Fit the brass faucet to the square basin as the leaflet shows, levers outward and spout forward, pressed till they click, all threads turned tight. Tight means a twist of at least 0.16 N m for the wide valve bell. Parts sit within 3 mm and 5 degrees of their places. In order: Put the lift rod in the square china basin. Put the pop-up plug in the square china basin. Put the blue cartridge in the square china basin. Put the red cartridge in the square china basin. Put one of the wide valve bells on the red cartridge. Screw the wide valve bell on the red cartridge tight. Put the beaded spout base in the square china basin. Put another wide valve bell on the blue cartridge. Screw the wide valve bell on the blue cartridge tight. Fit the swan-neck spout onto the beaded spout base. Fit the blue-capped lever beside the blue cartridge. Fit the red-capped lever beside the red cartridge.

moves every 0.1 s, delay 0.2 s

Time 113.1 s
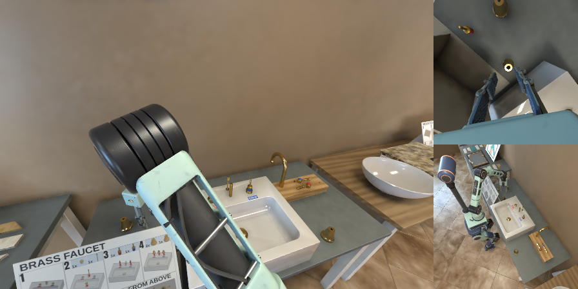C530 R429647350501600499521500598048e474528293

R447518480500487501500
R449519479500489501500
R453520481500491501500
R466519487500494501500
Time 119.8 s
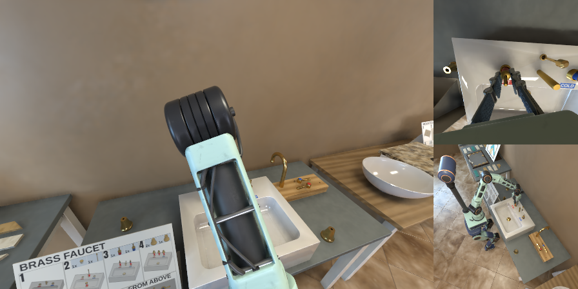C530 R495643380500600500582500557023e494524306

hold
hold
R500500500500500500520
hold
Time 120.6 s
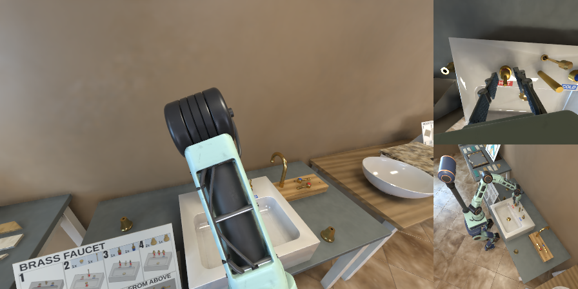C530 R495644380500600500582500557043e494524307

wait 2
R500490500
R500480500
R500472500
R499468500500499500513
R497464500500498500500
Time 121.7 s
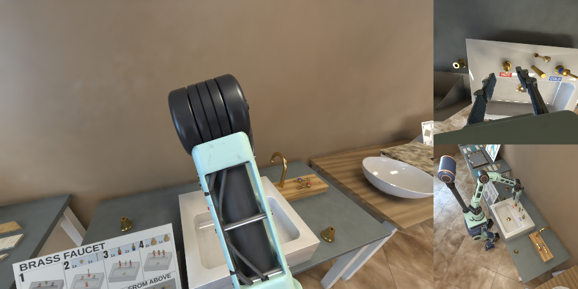C530 R493625380500600501580500560056e498518299

R441520494500484500500
R443522494500483500500
R442523494500481500500
R441523495500480501500
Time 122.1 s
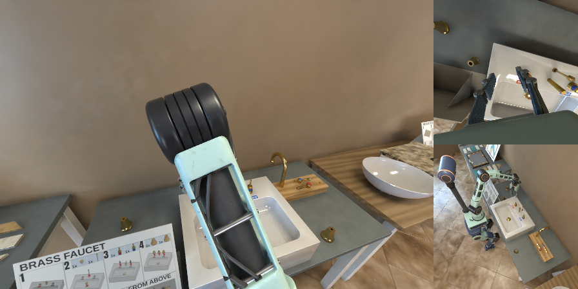C530 R470629378500600500567500574056e489522300

R440522495501480501500
R443521495501480501500
R442522494500480501500e473527507
R441523495500481501500e472532507
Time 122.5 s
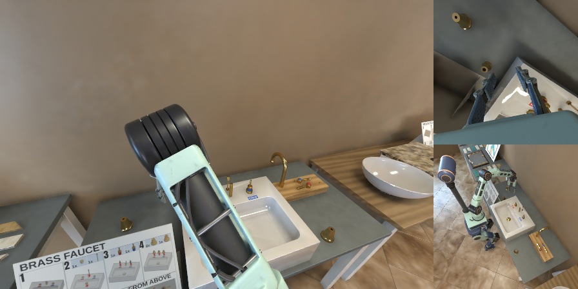C530 R444639376501600500542500591056e478531304

R440523495500482501500e473536508
R443522495501483501500
R442523495501484502500
R445523496500487501500
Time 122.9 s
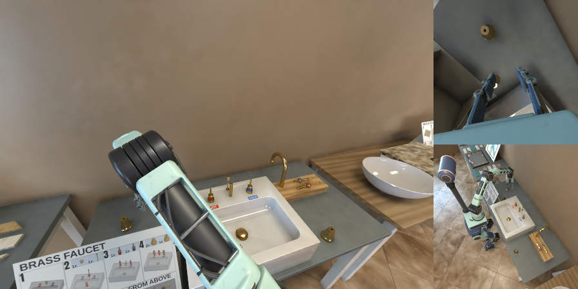C530 R418648374501600500514500599056e466545308

R450524497500489501500
R464523498501493501500
R478517499501497502500
R490508500
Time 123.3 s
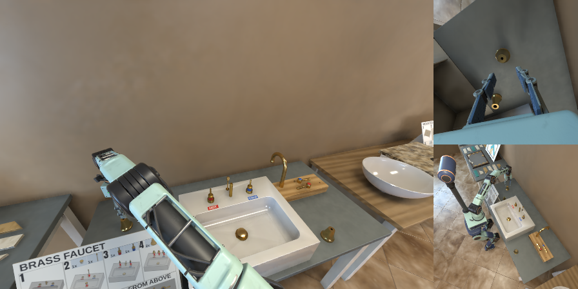C530 R394659371501600500492500600056e455569312

R497503501500500501500
hold
hold
R501506499
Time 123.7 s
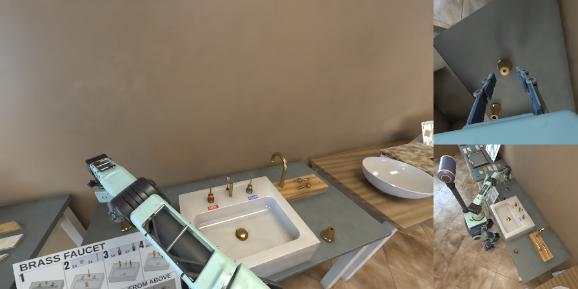C530 R388663371500600500489500599056e453579314

R501514498
R501520499
R501522499
R501519500
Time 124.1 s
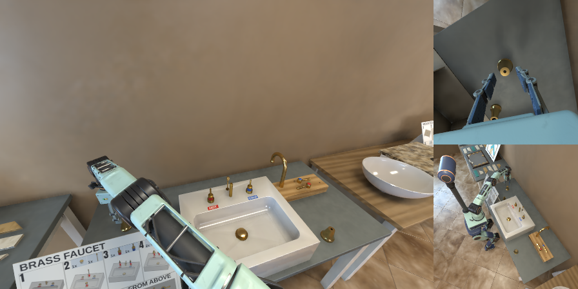C530 R388667371500600500489500599056e453579314

R500514500
R499507500
R500503500
R500501500
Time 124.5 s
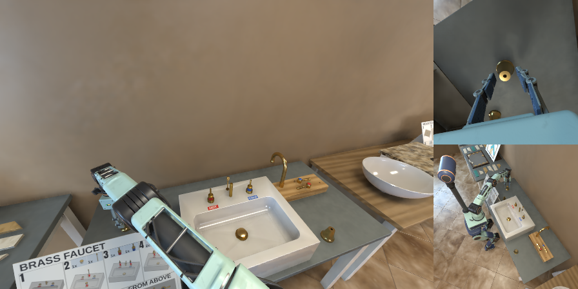C530 R388675371500600500489500599056e453582314

hold
R500500500500500500460
R500500500500500500460
R500500500500500500460
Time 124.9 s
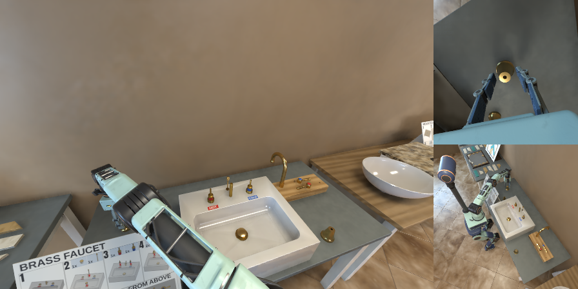C530 R388675371500600500489500599056e452583314

R500500500500500500460
R500500500500500500464
hold
hold
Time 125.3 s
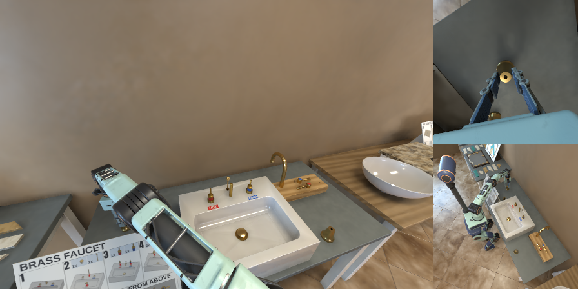C530 R388675371500600500489500599034e452583314

hold
R501490500500499500500
R505478501500497500500
R517466502500492500500
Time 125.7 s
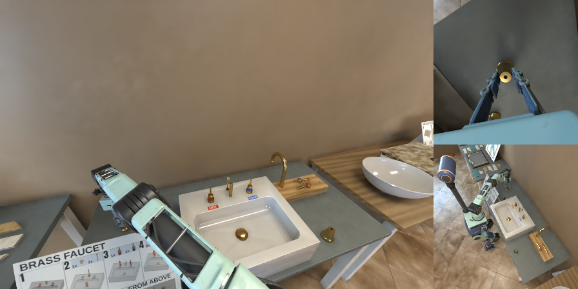C530 R388675370500600500489500599034e453583314

R533461503500487500500
R546462504500483500500e523437493
R552466505500479500500e527444494
R554468505500477499500
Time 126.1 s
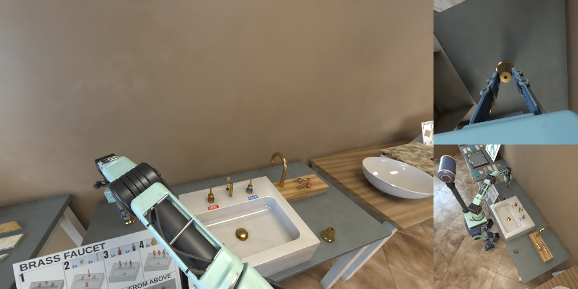C530 R399661372499600501474499597034e457566312

R553468505500476499500
R554468505500473499500
R554469505500472499500
R553469505499472499500
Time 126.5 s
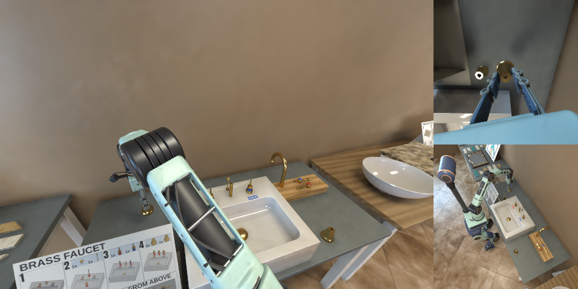C530 R422647374499600501442499581034e471542310

R553468506499472499500
R554468506500472499500
R553469505500473500500
R552469505500474500500
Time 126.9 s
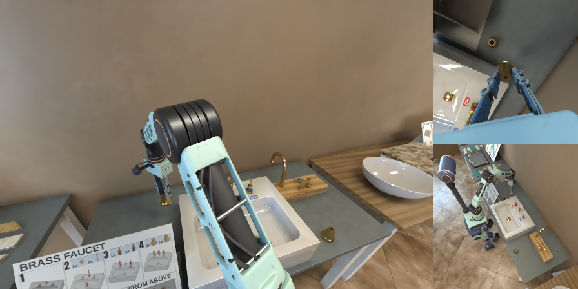C530 R446633375499600500413499549034e488528308

R553469506500476499500
R555469506500477499500e526486487
R555471506500479500500e523488487
R554477506500484500500
